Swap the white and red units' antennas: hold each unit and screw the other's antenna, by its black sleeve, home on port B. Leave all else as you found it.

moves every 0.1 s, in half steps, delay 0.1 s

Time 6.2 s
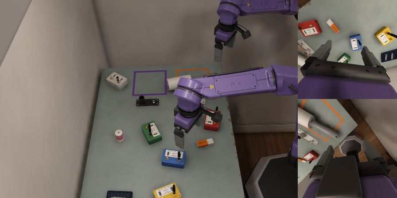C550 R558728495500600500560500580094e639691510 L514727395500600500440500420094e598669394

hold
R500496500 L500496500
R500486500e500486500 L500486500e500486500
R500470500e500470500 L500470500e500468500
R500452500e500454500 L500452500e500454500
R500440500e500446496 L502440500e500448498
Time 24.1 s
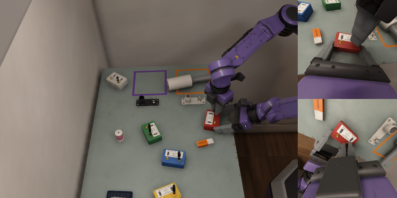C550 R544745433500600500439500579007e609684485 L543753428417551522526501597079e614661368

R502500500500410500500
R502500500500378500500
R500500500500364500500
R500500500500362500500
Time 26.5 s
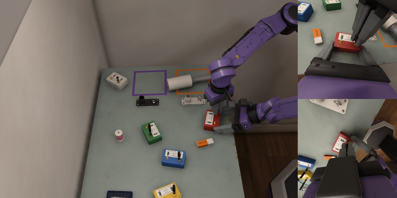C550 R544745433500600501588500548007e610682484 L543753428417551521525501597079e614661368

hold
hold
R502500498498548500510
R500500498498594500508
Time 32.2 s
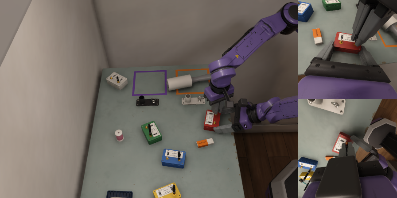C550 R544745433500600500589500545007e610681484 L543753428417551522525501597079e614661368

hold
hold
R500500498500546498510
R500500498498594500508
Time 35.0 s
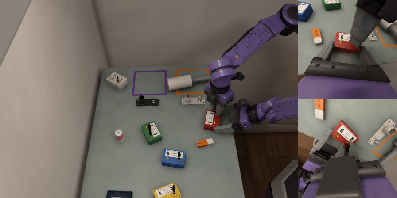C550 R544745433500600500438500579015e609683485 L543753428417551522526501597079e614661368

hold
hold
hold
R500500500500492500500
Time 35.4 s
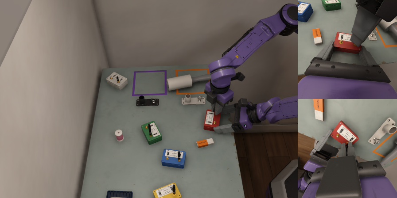C550 R544745433500600500439500579007e609683485 L543753428417551522526501597079e614661368

R500500500500454500500
R500500500500410500500
R500500500500378500500
R500500500500366500500
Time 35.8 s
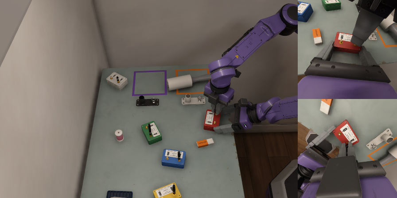C550 R544745433500600500417500555007e609683485 L543753428417551522526501597079e614661368

R500500500500362500500
R500500500500362500500
R500500500500362500500
R500500500500362500500
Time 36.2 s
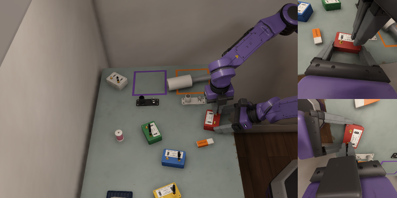C550 R544745433500600500403500476007e609683485 L543753428417551522526501597079e614661368

R500500500500362500500
R500500500500362500500
R500500500498362500500
R500500500498362500500
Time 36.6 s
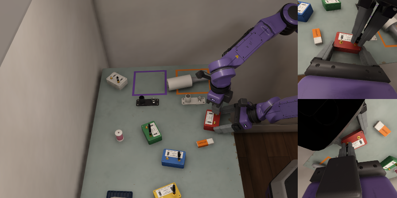C550 R544745433500600501452501412007e610682484 L543753428417551522526501597079e614661368

R500500500500362500500
R500500500500362500500
R500500498500362500500
R500500498498362500500
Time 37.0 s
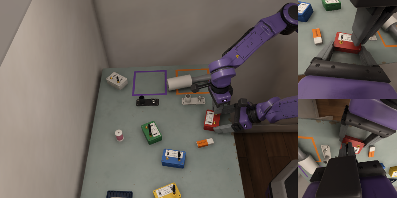C550 R544745433500600501533501406007e610682484 L543753428417551522526501597079e614661368

R500500498500362500500
R500500498500362500500
R500500498500362500500
R500500498500362500500
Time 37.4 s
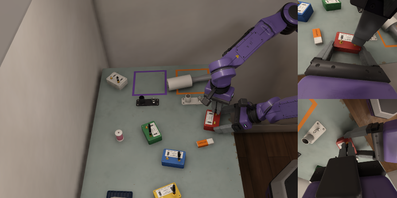C550 R544745433500600501592501461007e610682484 L543753428417551521525501597079e614661368

R500500498500362500500
R500500498500368498500
R500500498500408498500
R500500498500452500500
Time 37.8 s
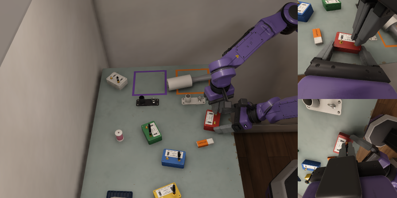C550 R544745433500600501592500540007e610681484 L543753428417551522525501597079e614661368

hold
hold
hold
R500500500500548500510
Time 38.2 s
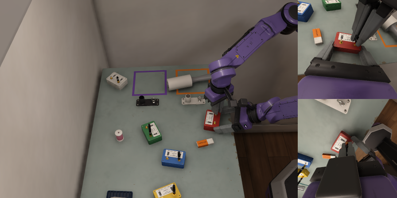C550 R544745433500600501586500551007e610681484 L543753428417551522525501597079e614661368

R500500500498594500508
R500500500498628500500
R500498500500636500500
R502498500500638500500
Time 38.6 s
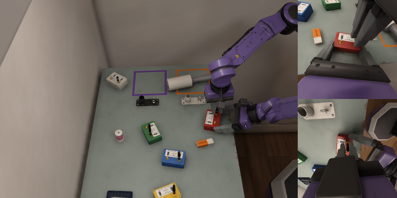C550 R544745433500600500600500500015e610682484 L544753428417551522526501597079e614661368

R502500500500638500500
R500500500500638500500
R500500500500638500500
R500500500500638500500
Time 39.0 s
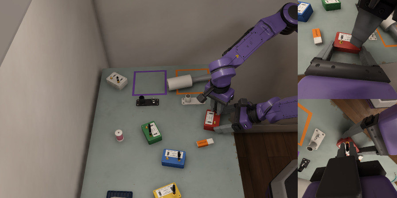C550 R544745433500600500567500426015e610682485 L543753428417551522526501597079e614661368

R500500500500638500500
R500500500500638500500
R500500500500638500500
R500500500500638500500e502496500
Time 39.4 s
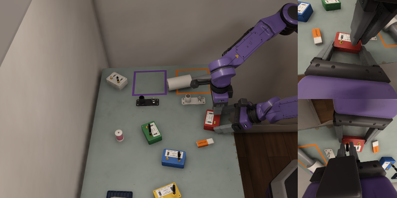C550 R544745433500600500490500400015e610682485 L543753428417551522526501597079e614661368

R500500500500638500500
R500500500500638500500
R500500500500638500500
R500500500500638500500
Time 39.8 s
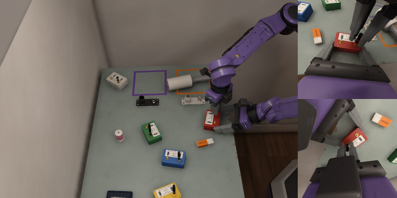C550 R544745433500600500420500440015e610682485 L543753428417551522526501597079e614661368

R500500500500638500500
R500500500500638500500
R500500500500638500500
R500500500500638500500
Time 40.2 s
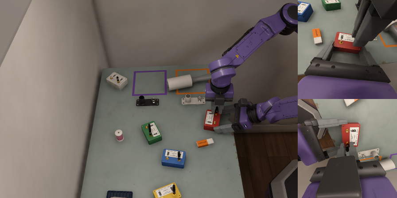C550 R544745433500600500402500519015e610683485 L543753428417551522526501597079e614661368

R500500500500630500500
R500500500500592500500
R500500500500548500500
hold
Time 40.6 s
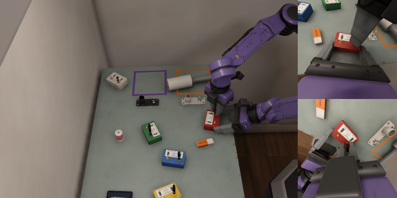C550 R544745433500600500437499577015e609683485 L543753428417551522526501597079e614661368

R502500500500502500484
hold
hold
hold
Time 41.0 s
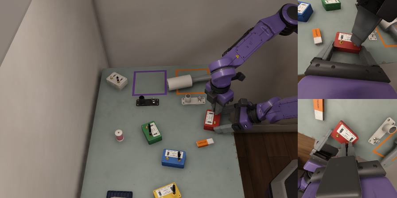C550 R544745433500600500439499579007e609683485 L544753428417551522526501597079e614661368

R500498500500492500500
R500498500500454500500
R500498500500410500500
R500498500500378500500
R500498500500366500500
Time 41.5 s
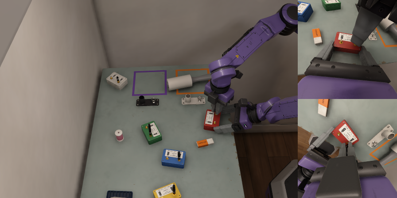C550 R544745433500600500422500563007e609683485 L543753428417551522526501597079e614661368

R500498500500362500500
R500498500500362500500
R500498500500362500500
R500498500500362500500
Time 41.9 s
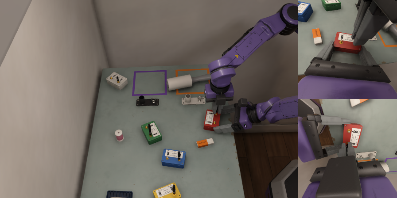C550 R544745433500600500401500486007e609683485 L543753428417551522526501597079e614661368

R500498500500362500500
R500498500500362502500
R500498500500362502500
R500498500500362500500
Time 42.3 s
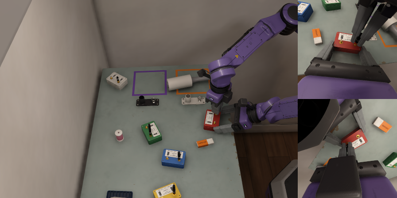C550 R544745433500600500444500417007e610682485 L543753428417551522526501597079e614661368

R500500500500362500500
R500500500500362500500
R500498500500362500500
R500498500500362500500
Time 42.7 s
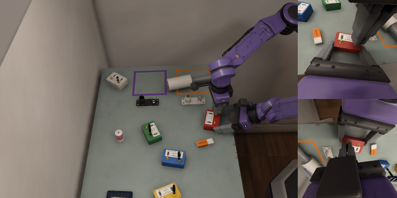C550 R544745433500600500523500403007e610682485 L543753428417551522525501597079e614661368

R500498500500362500500
R500498500500362500500
R500498500500362500500
R500498498500362500500
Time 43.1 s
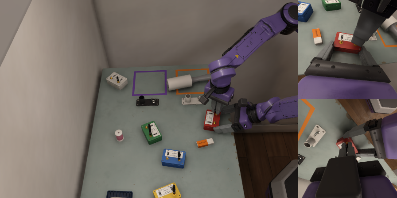C550 R544745433500600500588500452007e610682484 L543753428417551522526501597079e614661368

R500498498500362500500
R500498498500370500500
R500498500500408500500
R500500500500452500500
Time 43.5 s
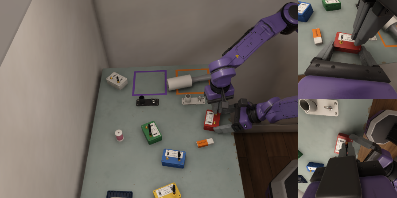C550 R544745433500600500595500532007e610681484 L543753428417551522525501597079e614661368

hold
hold
hold
R500498500500546500510
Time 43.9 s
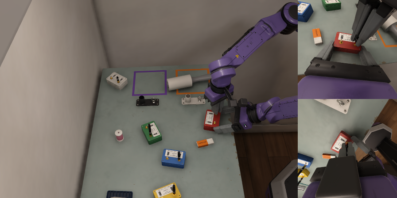C550 R544745433500600500586500551007e610681484 L543753428417551522526501597079e614661368

R500498500500592500508
R502500500500628500500
R502500500500636500500
R500500500500638500500
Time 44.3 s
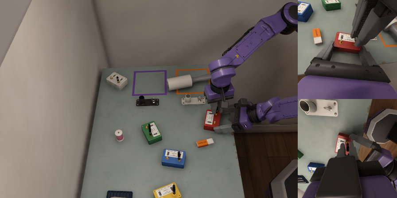C550 R544745433500600500599500511015e610681484 L543753428417551522526501597079e614661368

R500500500500638500500
R500500500500638500500
R500500500500638500500
R500500500500638500500
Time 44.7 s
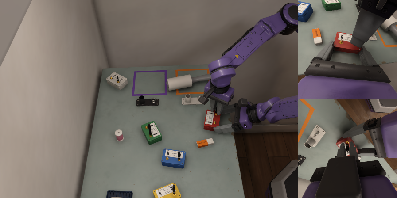C550 R544745433500600500575500433015e610682484 L543753428417551522526501597079e614661368

R500500500500638500500
R500500500500638502500e502496502
R500500500500638502500
R500500500500638500500
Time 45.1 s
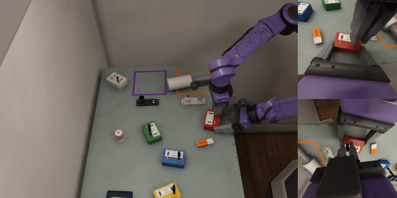C550 R544745433500600500501500400015e610682485 L543753428417551522526501597079e614661368

R502500500500638500500
R500500500500638500500
R500500500500638500500
R500500500500638500500
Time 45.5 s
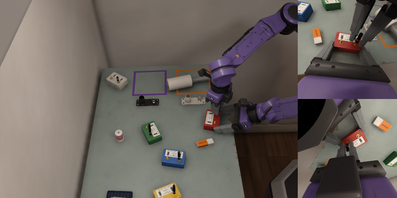C550 R544745433500600500427500432015e610682485 L543753428417551522526501597079e614661368

R500500500500638500500
R500500500500638500500
R500500500500638500500
R500500500500638500500
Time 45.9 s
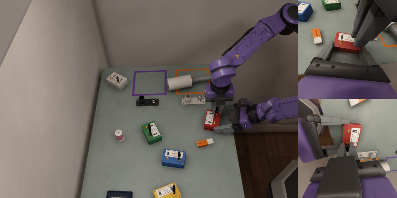C550 R544745433500600500400500509015e609683485 L543753428417551522526501597079e614661368

R500500500500630500500
R500500500500592500500
hold
hold
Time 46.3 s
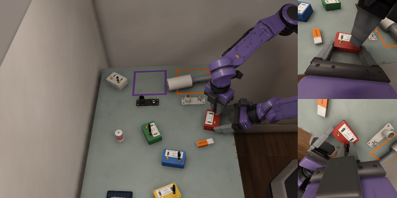C550 R544745433500600501434499575015e609683485 L543753428417551522526501597079e614661368

R502500500498502500484
hold
hold
R500500500
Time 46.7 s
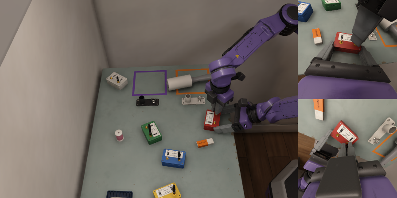C550 R544745433500600500439500579008e609683486 L544753428417551522526501597079e614661368

R500500500500492500500
R500500500500454500500
R500500500500410500500
R500500500500378500500
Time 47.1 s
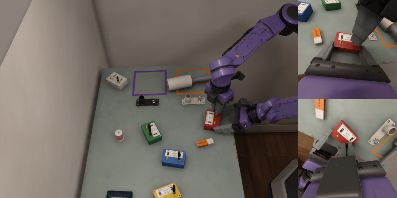C550 R544745433500600500433500574007e609683486 L544753428417551522526501597079e614661368

R500500500500366500500
R500500500500362500500
R500500500500362500500
R500500500500362500500
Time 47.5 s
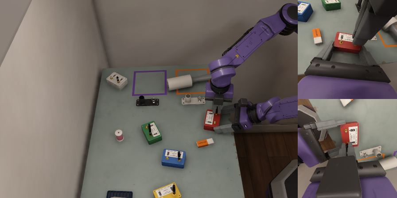C550 R544745433500600500400500507007e609683485 L544753428417551522526501597079e614661368

R500500500500362500500
R500500500500362500500
R500500500500362500500
R500500500500362500500
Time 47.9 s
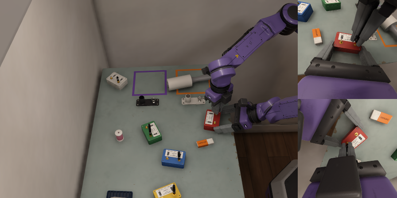C550 R544745433500600500428500431007e610683485 L544753428417551522526501597079e614661368

R500500500500362500500
R500500500500362500500
R500500500500362500500
R500500500500362500500
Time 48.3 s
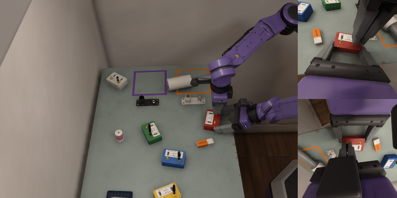C550 R544745433500600500503500400007e610682485 L543753428417551522526501597079e614661368

R500500500500362500500
R500500500500362500500
R500500500500362500500
R500500500500362500500
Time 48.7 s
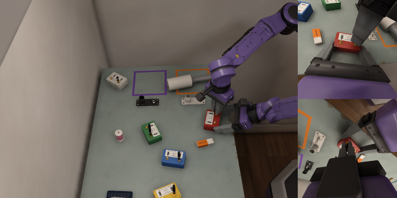C550 R544745433500600500576500435007e610682484 L543753428417551522526501597079e614661368

R500500500500362500500
R500500500500362500500
R500500500500370500500
R500500500500408500500
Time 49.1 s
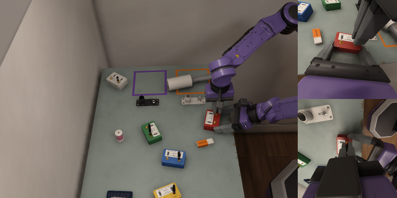C550 R544745433500600500599500512007e610681485 L543753428417551522526501597079e614661368

R500500500500452500500
hold
hold
hold
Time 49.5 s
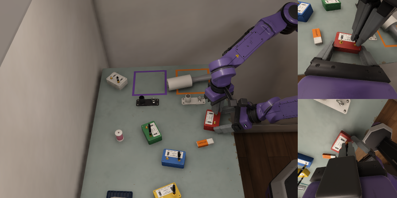C550 R544745433500600500586500551007e610681485 L543753428417551522526501597079e614661368

R500500500500546500510
R500500500500594500508
R500500498500628500500
R500500498500636500500
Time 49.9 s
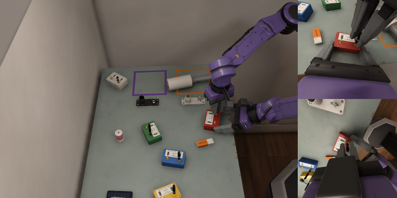C550 R544745434500600500595500530015e610682485 L543753428417551522526501597079e614661368

R500500500500638500500
R500500500500638500500
R500500500500638500500
R500500500500638500500e502496500
